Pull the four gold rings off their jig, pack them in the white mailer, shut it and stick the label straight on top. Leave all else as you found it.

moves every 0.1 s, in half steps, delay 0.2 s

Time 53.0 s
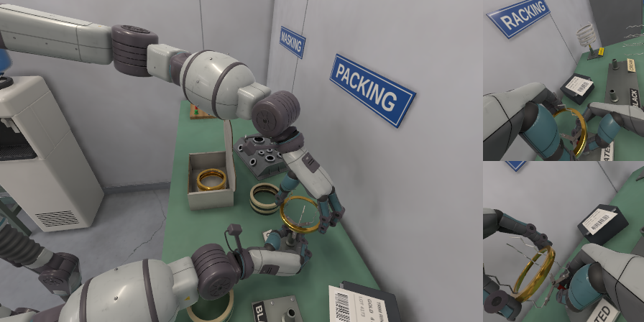C538 R539631337547524585584517449005t522547653i531567655m506578654e386604261 L539607336500600500421500561101t521503654i531382655m506381655e426538418

L500438498
L496438497500502502500e503468506
L486442502500506500500e499468520
L468456512500512500500
L438476528500522502500
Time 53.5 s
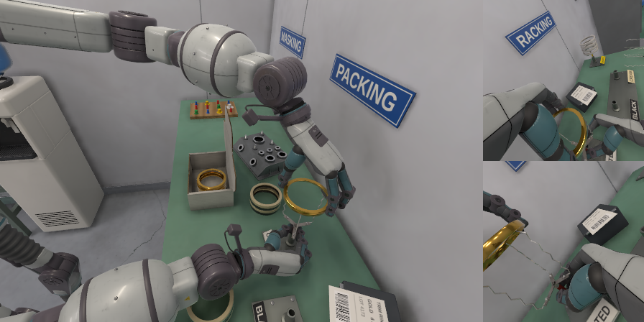C538 R539631337547524585584517449005t522547653i531567655m506578654e386604261 L538590336500600500422500562101t521503654i531382655m506381655e427529420

L413486542500530502500
L398496548500536502500e452510594
L397498546498536502500e451508588
L397502542498528502500e448506584
L397508540500518502500e446506581
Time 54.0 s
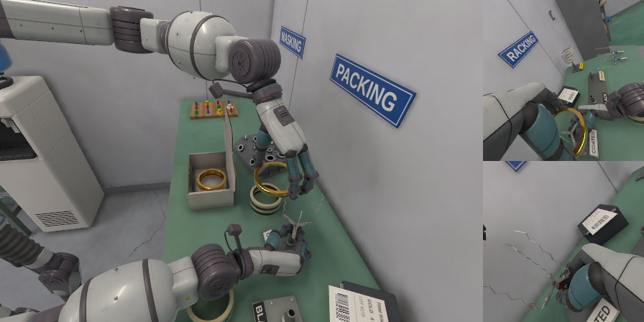C538 R539631337547524585584517449005t522547653i531567655m506578654e386604261 L518585345501600500439500579101t521503654i530382655m506381655e420528439

L395508540500510502500e443504579
L397512540e439502574
L403516543t502479502i498515501m500506500e438502570
L412526548e439504564
L426536554
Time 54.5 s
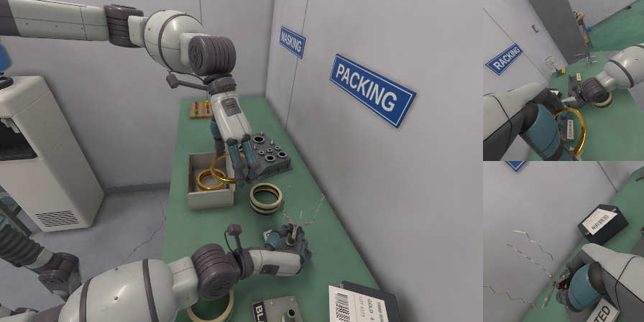C538 R539631337547524585584517449005t522547653i531567655m506578654e386603261 L492587355501600500449501586101t521503654i530382655m506381655e405529461

L441540562
L457550573
L471556581
L478562586
L482564588e449506533
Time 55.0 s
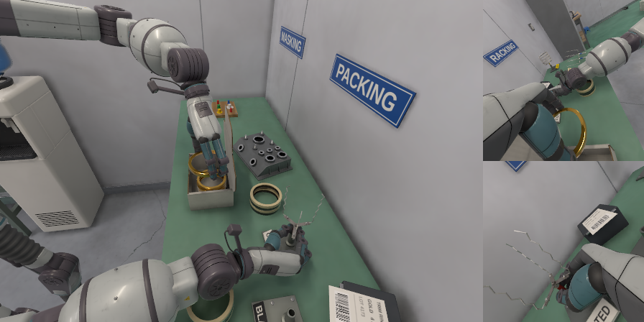C538 R539631337547524585584517449005t522547653i531567655m506579654e386603261 L476597372501600500449501586101t522503654i529382655m505381655e388531476

L484562589e453502530
L486558583
L489538551
L498512518t500479502i500516502m501506500
hold
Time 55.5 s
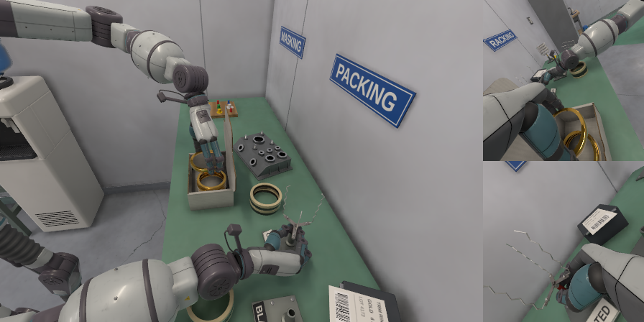C538 R539631337547524585584517449005t522547653i531567655m506579654e386604261 L471614394500600499449501586101t522503654i529382655m505381655e374533485

hold
R500500500
hold
hold
hold
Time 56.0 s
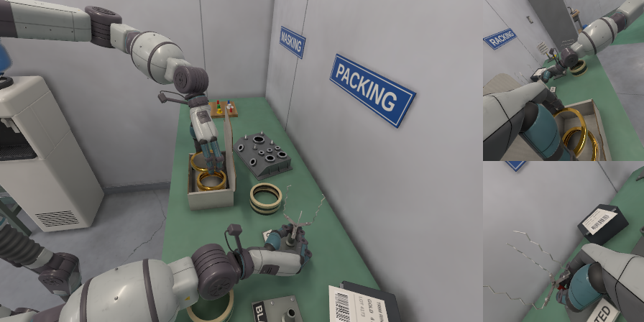C538 R539631337547524585584517449005t522547653i531566655m506578654e386604261 L472614395500600499449501586101t522503654i530382655m506381655e373534486

R500500500
hold
hold
hold
Rm501495499 L500504502
